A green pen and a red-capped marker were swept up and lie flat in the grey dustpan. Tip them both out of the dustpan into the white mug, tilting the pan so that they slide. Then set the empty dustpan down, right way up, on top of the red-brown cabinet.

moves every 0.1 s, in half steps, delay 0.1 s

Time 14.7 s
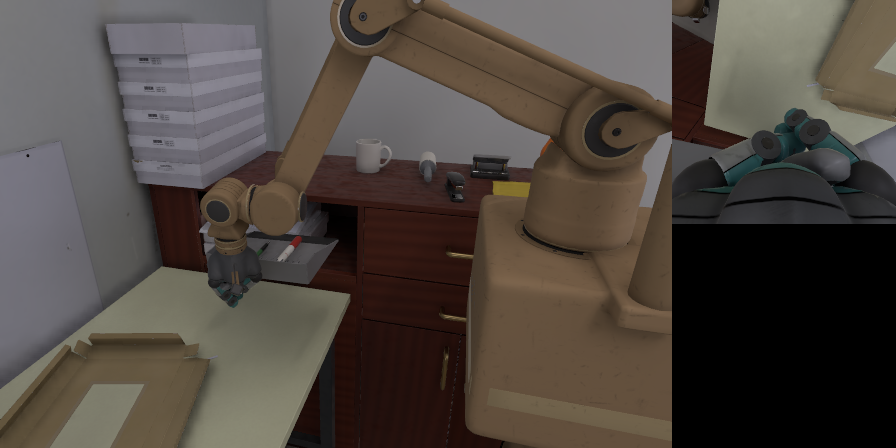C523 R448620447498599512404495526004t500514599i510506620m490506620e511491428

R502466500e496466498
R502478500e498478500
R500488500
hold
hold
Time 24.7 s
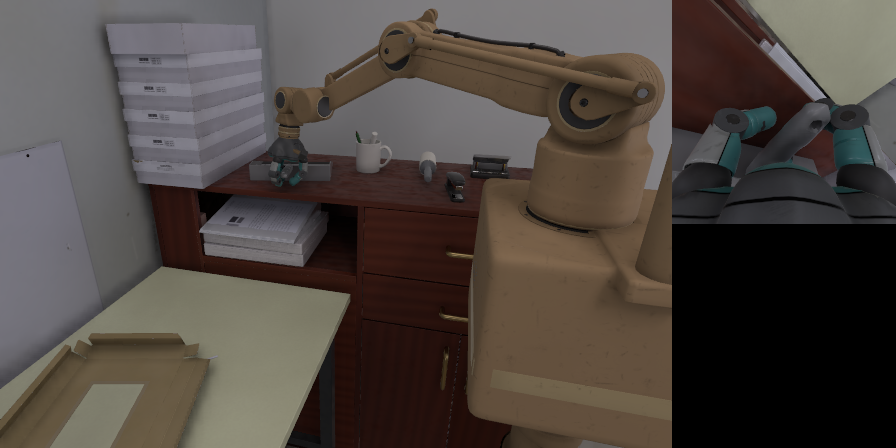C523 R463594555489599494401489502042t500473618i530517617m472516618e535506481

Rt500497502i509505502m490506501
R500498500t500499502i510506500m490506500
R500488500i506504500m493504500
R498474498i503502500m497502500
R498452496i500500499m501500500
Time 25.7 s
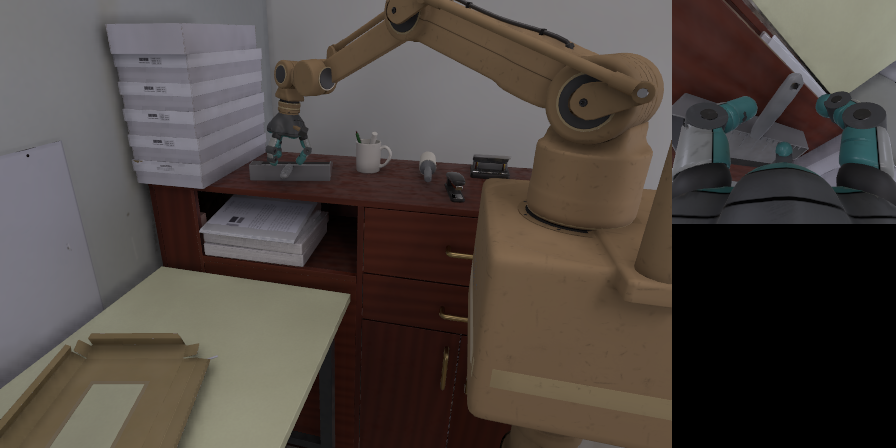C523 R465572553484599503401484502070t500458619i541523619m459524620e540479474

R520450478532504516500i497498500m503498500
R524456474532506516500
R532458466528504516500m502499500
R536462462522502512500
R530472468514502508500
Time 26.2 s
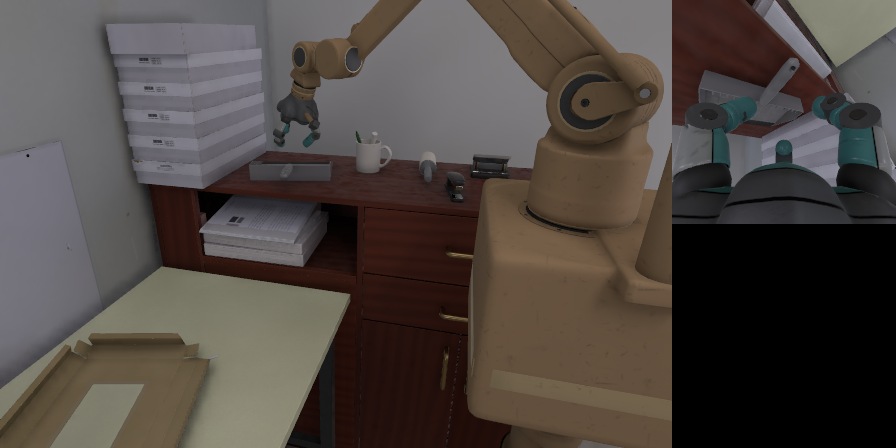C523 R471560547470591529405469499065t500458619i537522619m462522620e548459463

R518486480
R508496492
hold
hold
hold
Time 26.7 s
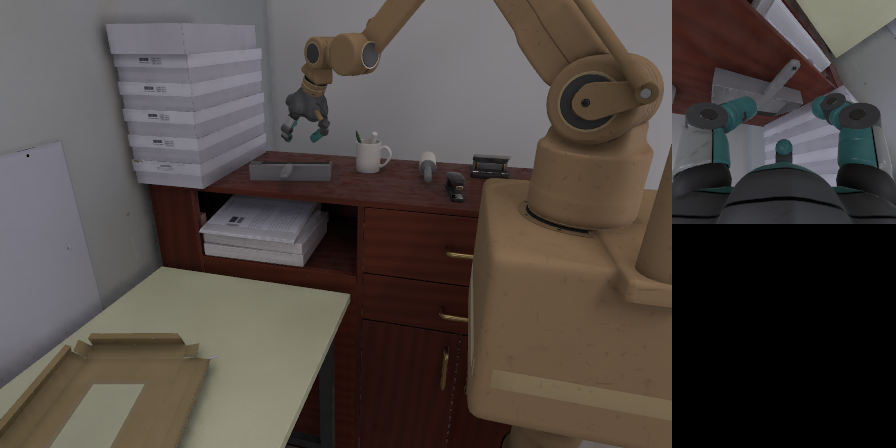C523 R475557542467588534406466498064t500458619i537521619m463521620e552453458

hold
hold
hold
hold
hold
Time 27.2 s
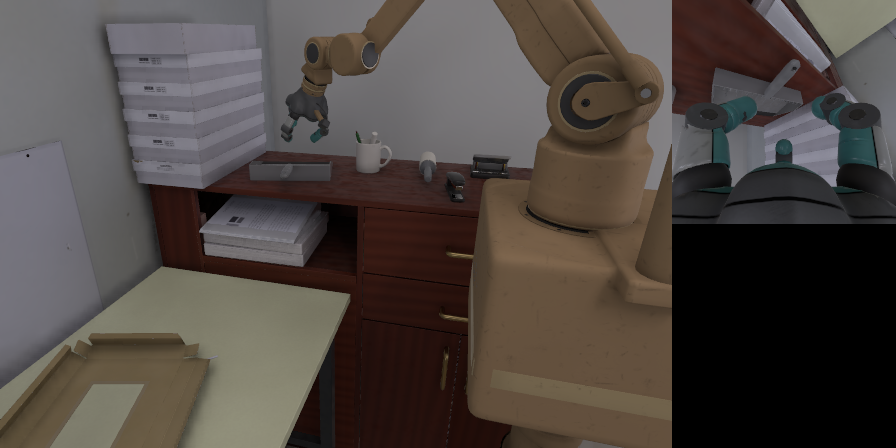C523 R475557542468588534406466498064t500458619i537521619m463521620e552453459

hold
hold
hold
hold
hold
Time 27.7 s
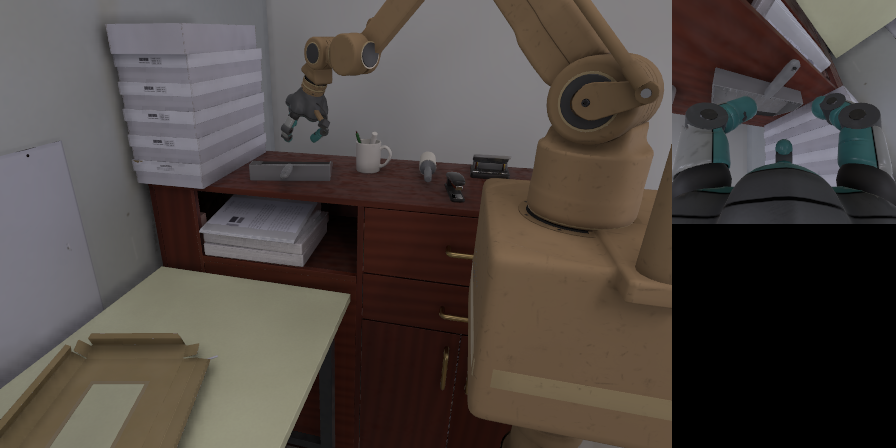C523 R475557542468588534406466498064t500458619i537521619m463521620e552453459

done
